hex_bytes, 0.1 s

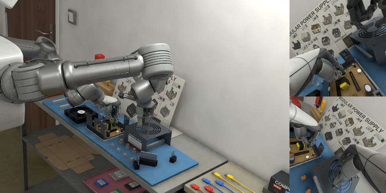R 61 812 1537, 0 100 0, 32 0 95, 9, tips 17 33 123, 18 69 123, 7 47 80, -11 43 71. L -71 864 1645, 11 99 9, -73 14 -67, 0, tips 18 -45 133, 29 -58 136, 6 -59 136, -11 -47 60. Base. Camera 922, 4 41 91, 100 -9 0

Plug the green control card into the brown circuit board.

800800800800800800EAA800800800800800800800800800800800800800800800800800800FFF7F981580E8037F280E800800800800800800800800800
